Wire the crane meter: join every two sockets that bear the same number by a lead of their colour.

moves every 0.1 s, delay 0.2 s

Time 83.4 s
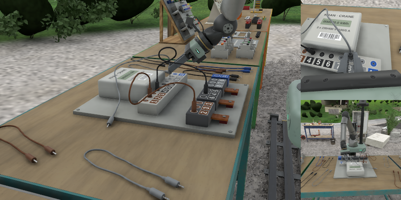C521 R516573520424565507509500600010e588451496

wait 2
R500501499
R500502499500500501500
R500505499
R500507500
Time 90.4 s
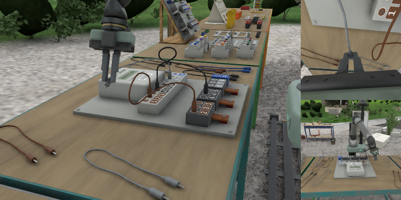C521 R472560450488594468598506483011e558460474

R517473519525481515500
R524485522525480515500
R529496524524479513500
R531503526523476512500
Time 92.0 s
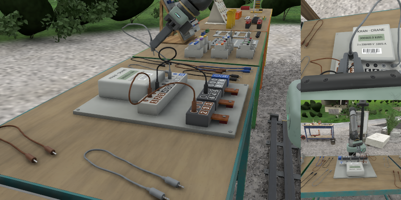C521 R502546487431572503518513597011e602437467

R549516522506464505500
R553518515502463506500
R556520508499463506500
R553524502497467505500
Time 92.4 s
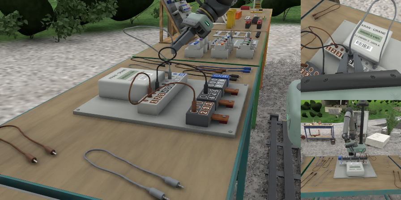C521 R517551498429568480474502597011e604440479

R544528498496473504500
R532531497496480503500
R521531498497487502500
R511525498499493501500
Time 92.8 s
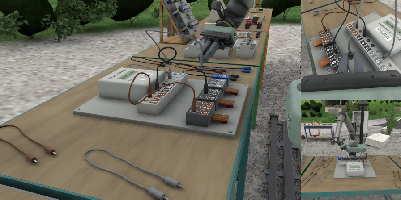C521 R543562501445560442427500568011e604449499

R504515500500497500500e500511514
R501507500
hold
hold
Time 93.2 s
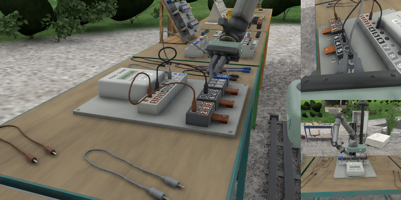C521 R549572500452557433419500558011e602457511

hold
hold
hold
R500502501
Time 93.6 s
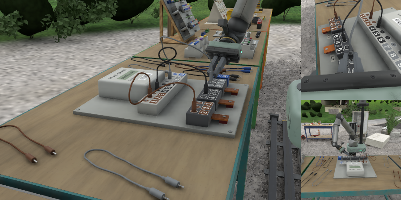C521 R549573500453557433418500558011e602457511

R500503501501500501500
R500505501
R500507500
R500508500
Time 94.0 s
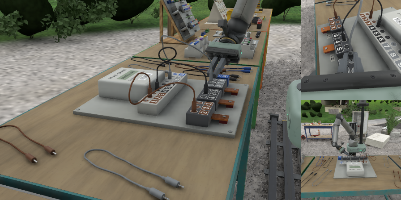C521 R549574500453557433418500558011e602458512

R500508500
R500510500
R500511500
hold
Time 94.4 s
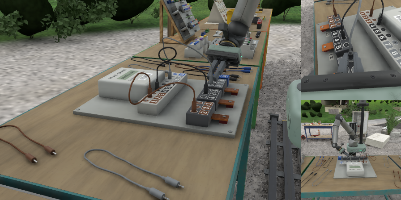C521 R549577500452557433418499558011e602460514

hold
R500503500
R500500500
hold
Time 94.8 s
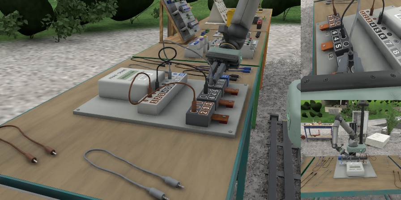C521 R549578500452556433418499558011e601461516

hold
R500500500500500500510
hold
hold
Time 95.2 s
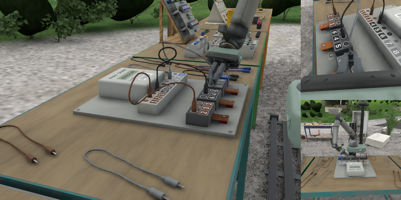C521 R549578500452557433418499558011e601461515

hold
R500499501
R501497503
R503494505
R506484507
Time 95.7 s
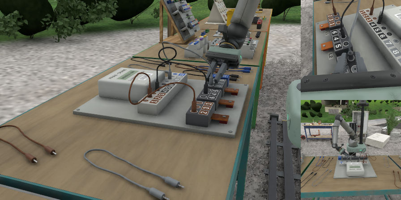C521 R549578501452557433418499558021e601461515

R507472509500500501500
R506459509500501502500
R505449508500502502500
R503442507499503504500
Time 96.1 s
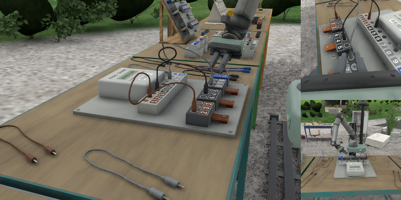C521 R552568504451557434419498558021e604456510

R501440508499504507500e517478464
R497442512499506511500
R493445516498509515500
R484448522497513519500
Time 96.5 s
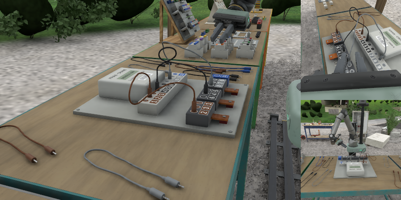C521 R553543508443552437422492563021e610445493

R476451527497517521500
R465460529496519521500
R455471528496521520500
R446484521495522518500
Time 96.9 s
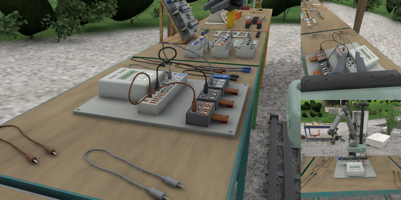C521 R546523516422534447438477575021e615441485

R442495511495521516500
R442503499495520513500
R444508487495518509500
R448510475495516506500
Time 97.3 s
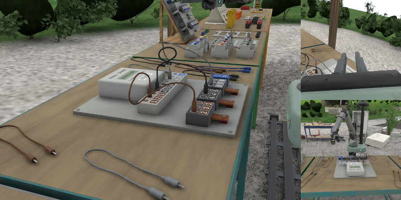C521 R520514524403505476475471593021e611442489

R452511469495514504500e479505502
R457510461496512502500
R462509456496511501500
R466508450496510501500
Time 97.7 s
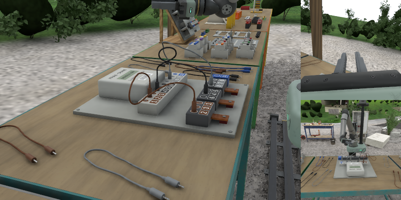C521 R499518513400495498499477597021e602444490

R470507449496509501500
R474506450496508500500
R477505450496508499500
R481504448496508499500
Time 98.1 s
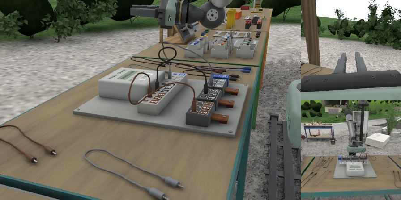C521 R484521490401494512513483598021e590446486

R485503446496509499500e473506482
R492501444495509499500e476505479
R498501442494510497500e480503475
R504500442493511496500
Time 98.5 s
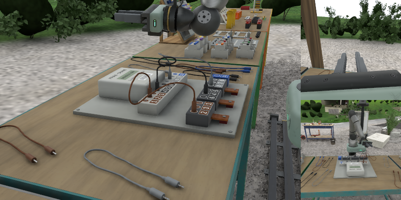C521 R477522467403496525525488596021e578448478

R509500444492511495500
R517502447490513492500
R526506452488515489500e493501476
R536513461484517484500e498499483
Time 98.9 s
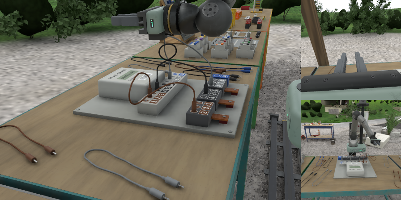C521 R481522441409507540540496591021e571449466

R543520469480517479500e502497490
R543526472478515476500e502498499
R536531474476514473500e496504508
R521531468475510470500e482514513
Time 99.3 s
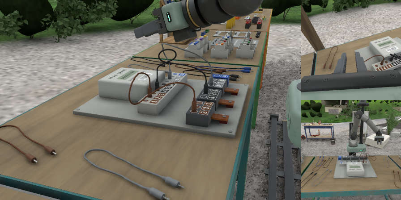C521 R495527426424536554559503581021e570449457

R506528459475506470500e469524515
R494525454475504473500e460533512
R489524453476502475500e456540509
R488531458476500475500
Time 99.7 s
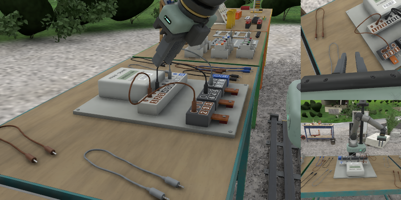C521 R506541408463584539572500570021e562454461

R490541464475498475500
R496551474475497475500
R501556483475496476500
R504554490476497479500
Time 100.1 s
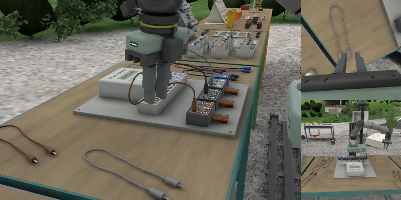C521 R503556389500600505570496571021e543474465

R504548494479497482500
R504535497484498487500
R503522498490499492500
R501509500
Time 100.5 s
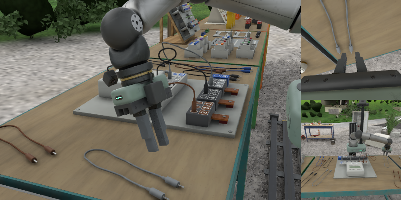C521 R505578385532591475565499576021e531503475

R500503500
R500500500500500500500
hold
R500501500
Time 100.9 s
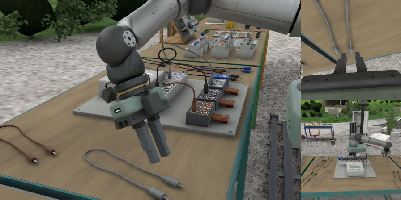C521 R506581384536588469564500576021e530511478

R502503499498500498500
R504506496495500494500
R508512493491500489500
R511516491488499486500
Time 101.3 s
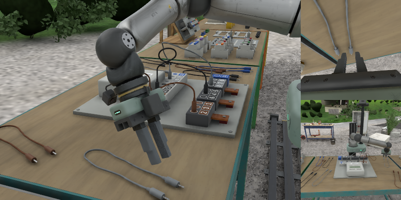C521 R506582384537587468564500577021e530512478

R509517493489499488500
R505515495493500492500
R502510498
R501505499499500499500
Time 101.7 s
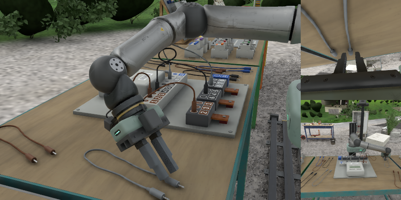C521 R510589381553572456564500577021e529527480

hold
R500501500500500500478
hold
hold
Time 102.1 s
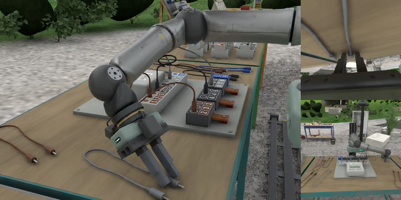C521 R510591380555570455564500577021e528531480

hold
hold
R500496500
R500490500500500501500
R499479500501502504500
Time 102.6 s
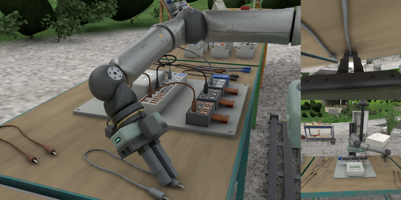C521 R510591380555571455564500577011e528531480

R498469500503503507500
R497458501504504511500
R496450500505505514500
R496446501506506516500
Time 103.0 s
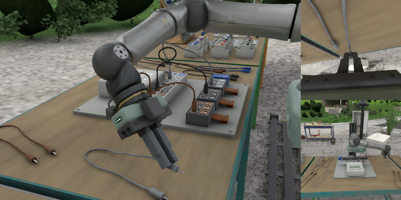C521 R510582380549575455566502575011e529523482

R496445502507506517500
R497446508507506518500
R498449515507506519500
R499458527507505519500
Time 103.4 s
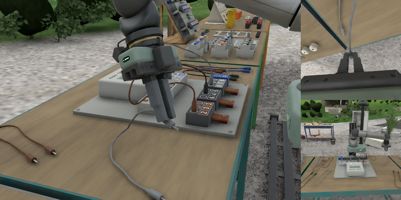C521 R508556381522589460570514570011e536499484

R501468539508504519500
R503480551508503519500
R505490557509503519500
R505496561509502519500
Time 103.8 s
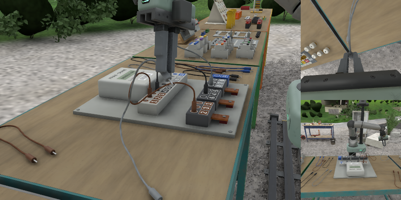C521 R508539395491595469569528567011e552476491

R504497561510501518500
R500496563510500518500
R497494564511498518500
R494491565511497518500
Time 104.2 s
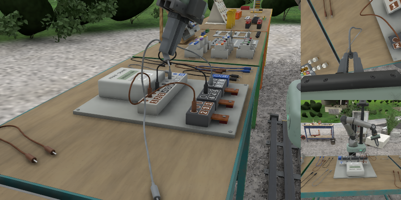C521 R509537422463591482561538570011e576464505

R492489564511497517500
R492490562511496515500
R495492559511494513500
R499494558512493511500e542519523
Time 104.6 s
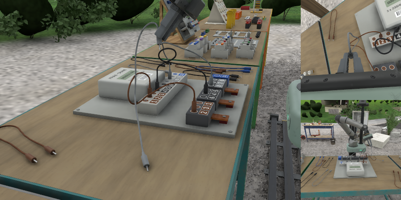C521 R505533450440580493546541579011e599462516

R502495560512492510500
R506498559512491509500
R510500558512490508500
R513502554512489505500e546527513
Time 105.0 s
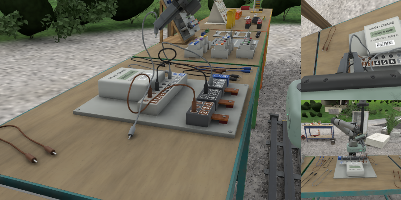C521 R505530477428569498529533590011e618471526

R515504551511489503500e541528510
R518510546511488501500e537529507
R521517540511487499500e532531507
R520529530511487497500e524532508
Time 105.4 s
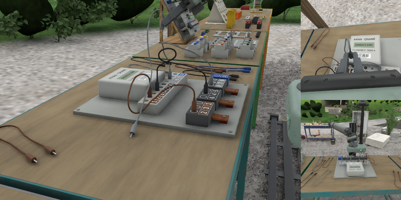C521 R510532500423564497511518598011e638482533

R518540521510487495500
R514550511507490495500
R510555503505493496500
R505553499503496497500e496520509
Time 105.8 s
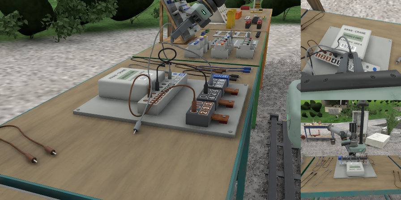C521 R519546513427568492492503600011e649497536

R502546499502498498500e493524510
R497535498
R492523498
R487512499500500500500
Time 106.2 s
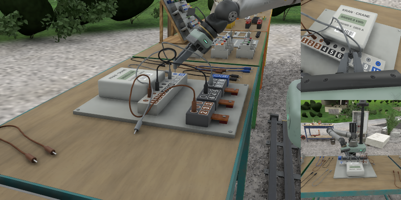C521 R520568513430571491486500599011e648507540

R485504499
R488501498e487504504
R493500499e494506503
R497499500e497503501
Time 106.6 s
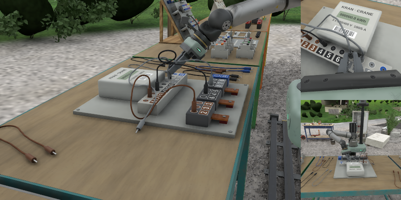C521 R515573512430571490486500599011e641511543

R499500500
hold
hold
hold
hold
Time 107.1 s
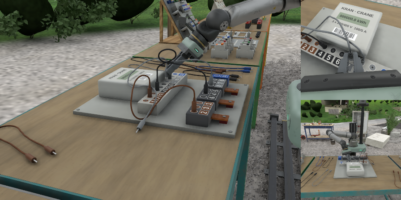C521 R514573512430571491486500599011e639512544

hold
R500503500
R500506500
R500508500
R500509500
R500510500
